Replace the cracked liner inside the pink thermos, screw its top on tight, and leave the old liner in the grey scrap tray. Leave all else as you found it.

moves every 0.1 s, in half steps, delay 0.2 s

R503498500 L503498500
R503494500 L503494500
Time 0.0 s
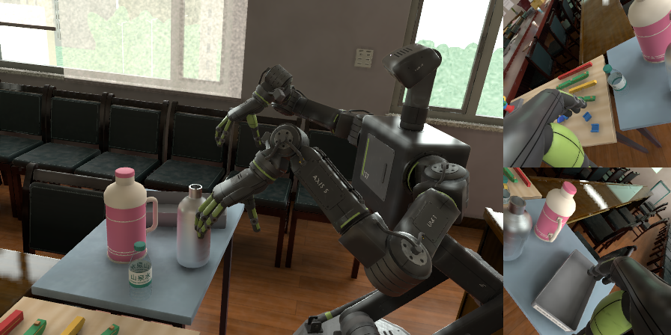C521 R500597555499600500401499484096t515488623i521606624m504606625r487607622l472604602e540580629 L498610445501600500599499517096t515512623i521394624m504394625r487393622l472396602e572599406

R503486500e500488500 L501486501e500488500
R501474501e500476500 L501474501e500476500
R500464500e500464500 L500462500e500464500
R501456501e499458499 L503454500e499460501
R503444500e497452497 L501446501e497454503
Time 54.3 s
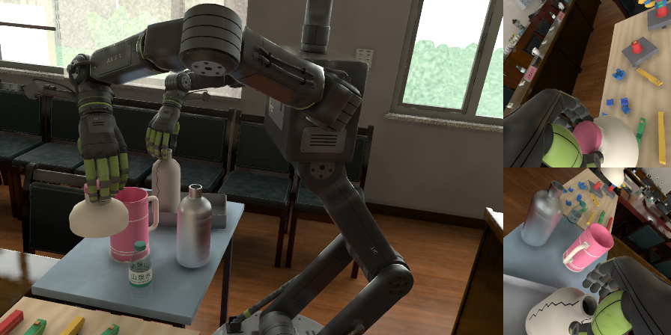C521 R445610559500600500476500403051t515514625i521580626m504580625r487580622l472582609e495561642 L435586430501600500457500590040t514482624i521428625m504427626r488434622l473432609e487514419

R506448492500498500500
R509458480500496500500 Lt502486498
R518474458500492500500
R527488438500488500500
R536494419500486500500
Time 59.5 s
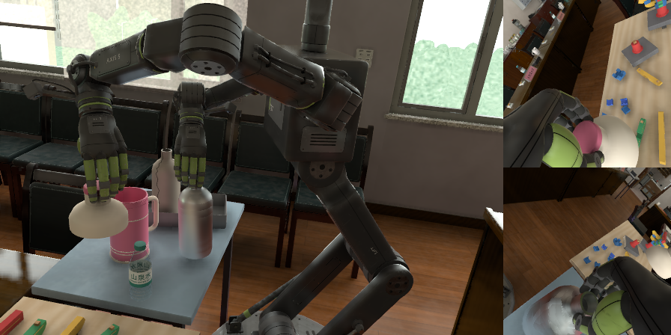C521 R474601497499600500514500401027t515526624i522567625m504568625r487562622l472564609e459579591 L435586430501600500457500590040t515482624i521428625m504427626r488434622l473432609e487514419

R463398505500536500500
R449400507500542500500
R438402507500546500500
R426414510500548500500
R419432511500548500500
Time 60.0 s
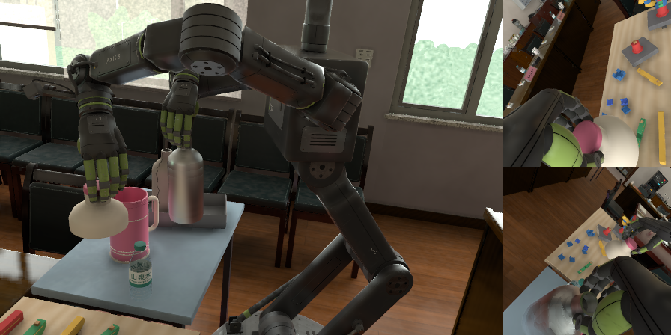C521 R464575498500600500484500401027t515526624i522567625m504568625r487562622l472564609e452562587 L435586429501600500457500590040t515482624i521428625m504427626r488434622l473432609e487514419

R415454512500550500500
R419472511501548501500
R429488510501548501500t503520494
R440494507500548503500
R453496506500542503500e496484490
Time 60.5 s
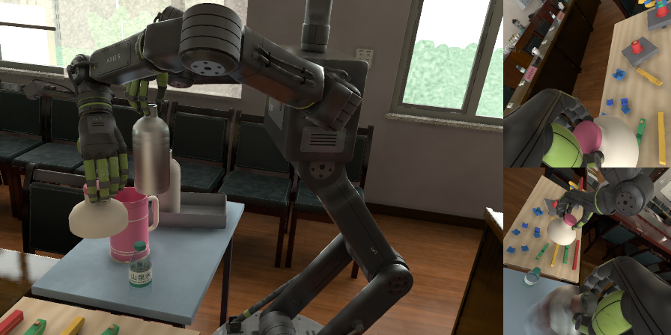C521 R441562500500600500442500419027t515526624i522567625m504568625r487562622l472564609e450552586 L435586430501600500457500590040t515482624i521428625m504427626r488434622l473432609e487514419

R463496505500534500500e497486494
R476496504500524500500
R487496504501514501500
R496500504501506501500
R501496501
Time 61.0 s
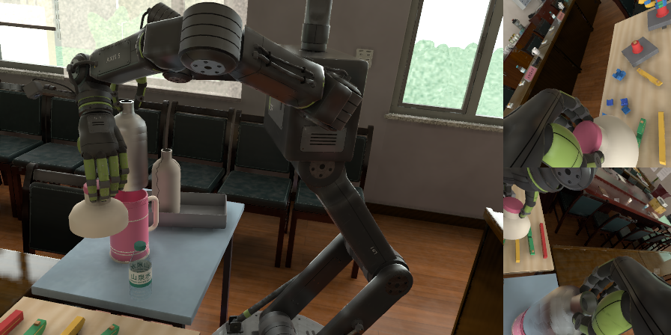C521 R430561501500600500419500442027t516526624i522567625m504568625r487562622l472564609e449549584 L435586429501600500457500590040t515482624i521428625m504427626r488434622l473432609e487514419

hold
hold
hold
hold
R503502500
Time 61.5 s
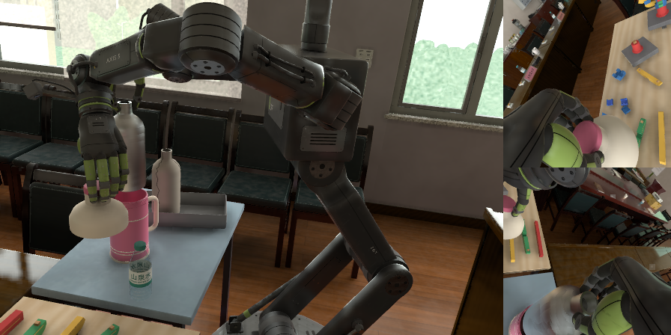C521 R430562501499600500418500443027t516526624i522567625m504568625r487562622l472564609e449549584 L435586430501600500457500590040t515482624i521428625m504427626r488434622l473432609e487514419

R503512500
R504526502
R503538503
R503552503
R501564501
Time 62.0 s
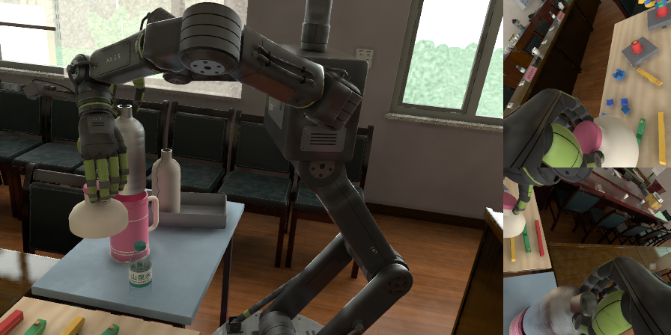C521 R430566501499600500418500443027t516526624i522567625m504568625r487562622l472564609e450553585 L435586429501600500457500590040t515482624i521428625m504427626r488434622l473432609e487514419

R503580503
R503590503
R504596502
R504594502e517548515
R503584500e515540513
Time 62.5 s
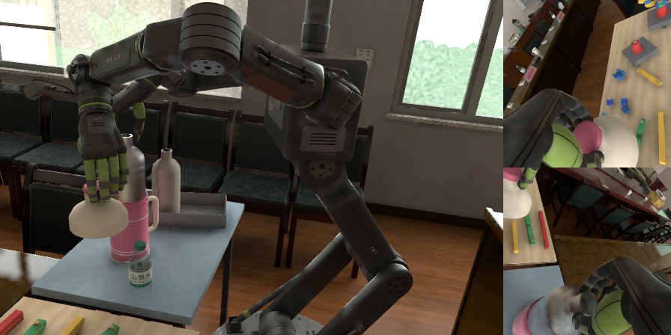C521 R430588501499600500418500443027t516526624i522567625m504568625r487562622l472564609e453566589 L435586430501600500457500590040t515482624i521428625m504427626r488434622l473432609e487514419

R501572501e515536507
R501552501e514526506
R503534503e510518504
R501516501e504510502
R503510500t501515496i498490497m501495498e503508500
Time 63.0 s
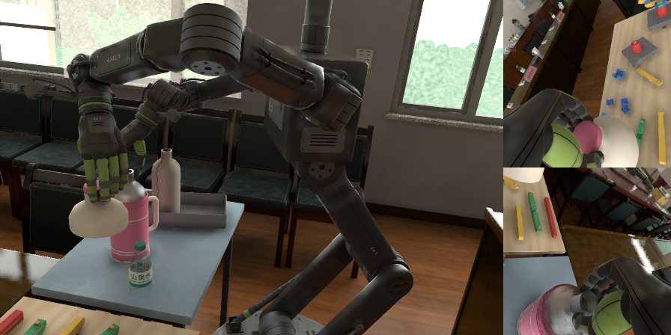C521 R430608500499600500418500443027t516526624i522567625m504568625r487562622l472564609e457575591 L435586430501600500457500590040t515482624i521428625m504427626r488434622l473432609e487514419

R503502500t500505499i499497499m500498499e500502500
Rt500499500i500501500m500501500r500501500l500501500
Rt500497500i501503500m500503500r500504500l500504500
Rt500495500i501505500m500505500r500506500l500506500
Rt500489500i500512500m500512500r500517500l500513500
